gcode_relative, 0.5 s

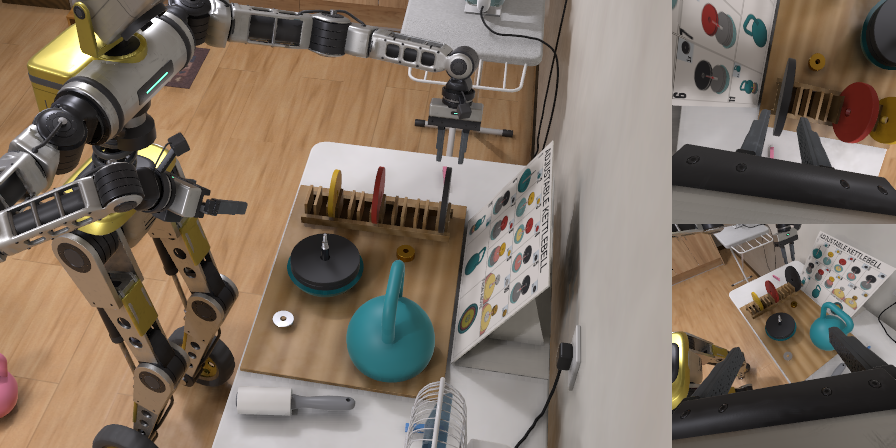R 352 -211 1185, 28 75 -60, 96 -25 14, 110. L 599 346 936, 7 -30 -95, -98 -22 0, 36. Base. Camera 998 -1165 2204, -29 66 -69, 91 41 0

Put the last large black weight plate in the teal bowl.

T2 G91 G1 X0.6 Y-4.6 Z-17.1 A0.2 B-0.1 C0.6 S35.8
